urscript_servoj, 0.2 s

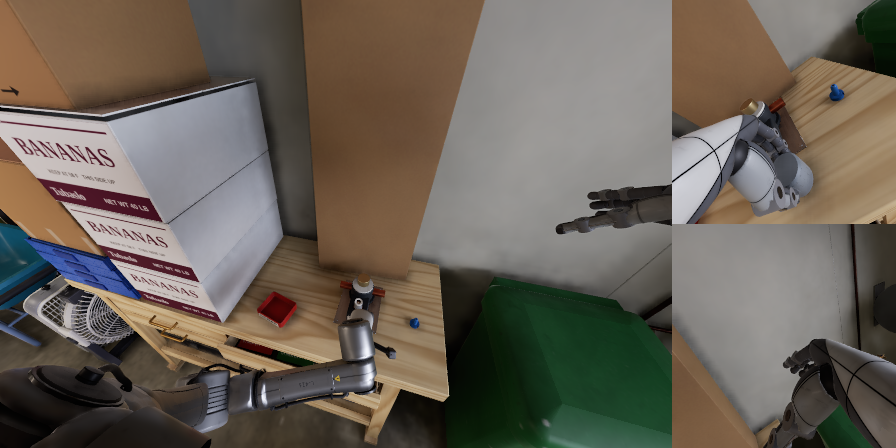R joints 38 65 4 130 -125 88 -77, 571 -253 563, 53 60 -60, 77 -64 4, 104, tips 9 -10 133, 25 112 135, 7 113 135, -11 113 131. L joints 14 19 -57 106 -12 -83 69, 502 66 50, -1 0 -100, -99 -10 1, 42, tips 14 -20 134, 26 -79 136, 7 -78 136, -11 -47 60. Torso joints 898. Camera 136 27 789, 74 26 -62, 33 -94 0
servoj([0.6600, 1.1315, 0.0703, 2.2701, -2.1802, 1.5413, -1.3456]) # right
rq_move(0) # right
set_thumb([0.009, -0.010, 0.133]) # right
set_index([0.025, 0.112, 0.135]) # right
set_middle([0.007, 0.113, 0.135]) # right
set_ring([-0.011, 0.113, 0.131]) # right
servoj([0.2487, 0.3359, -0.9970, 1.8537, -0.2102, -1.4511, 1.2110]) # left
rq_move(151) # left
set_thumb([0.014, -0.020, 0.134]) # left
set_index([0.026, -0.079, 0.136]) # left
set_middle([0.007, -0.078, 0.136]) # left
set_ring([-0.011, -0.047, 0.060]) # left
set_torso([0.898])

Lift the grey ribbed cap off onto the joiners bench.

servoj([0.6611, 1.1315, 0.0698, 2.2709, -2.1805, 1.5424, -1.3447]) # right
servoj([0.2408, 0.3370, -0.9984, 1.8311, -0.2177, -1.4162, 1.2203]) # left
rq_move(187) # left
set_thumb([0.015, -0.031, 0.132]) # left
set_index([0.025, -0.073, 0.135]) # left
set_middle([0.007, -0.072, 0.134]) # left
